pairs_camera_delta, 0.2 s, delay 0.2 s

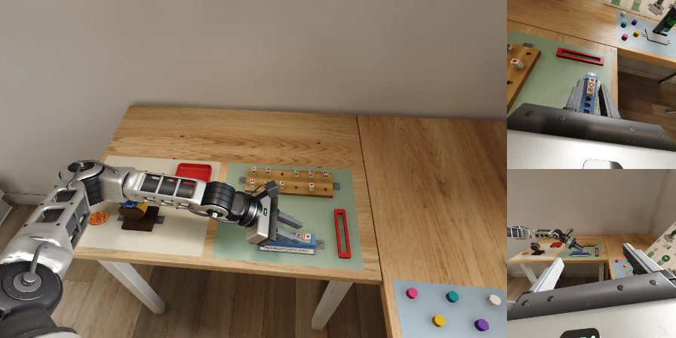R 158 374 240, 5 -74 67, 98 -10 -18, 110. L 100 147 720, 83 41 39, -10 78 -61, 28. Camera 715, -3 -62 -78

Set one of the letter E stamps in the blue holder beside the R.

R: position x=+0 y=+0 z=+0 rotation rx=+0.0 ry=+0.1 rz=+0.1 | L: position x=+18 y=-63 z=+28 rotation rx=-0.3 ry=+0.3 rz=-0.3
